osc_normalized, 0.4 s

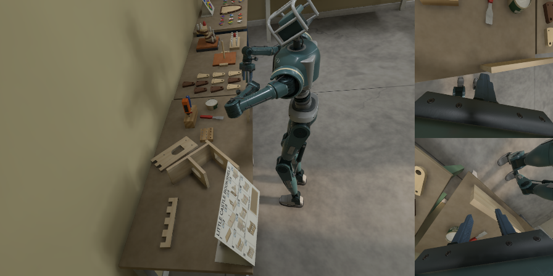R 398 -214 190, 2 21 -98, -93 36 6, 50. L 317 86 184, 31 -24 -92, -9 -97 22, 0. Base. Camera -155 1554 1386, 36 -64 -68, -92 -34 -17

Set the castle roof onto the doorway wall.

[-0.028, 0.169, 0.016, -0.140, -0.029, 0.426, 0.09, 0.000, 0.000, 0.000, 0.000, 0.000, 0.000, 1.00, 0.000, 0.000, 0.000]
